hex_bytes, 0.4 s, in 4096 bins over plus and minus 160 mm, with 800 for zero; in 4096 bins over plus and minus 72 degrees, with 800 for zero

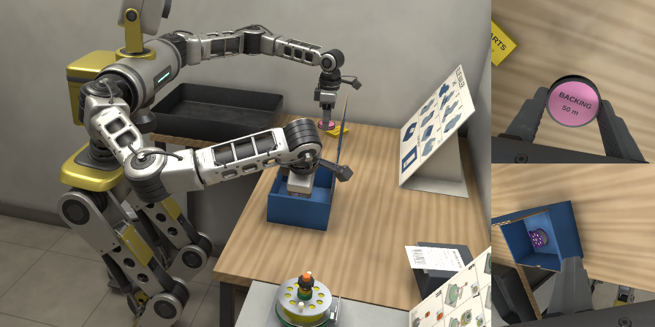R 144 578 970, 14 82 56, -20 58 -79, 0. L 281 680 1556, 2 100 0, -23 1 -97, 54. Base. Camera 775, 1 47 88, 100 -3 0

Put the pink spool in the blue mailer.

800800800800800800FFF708C696F87FC7FC80DBAC800800800
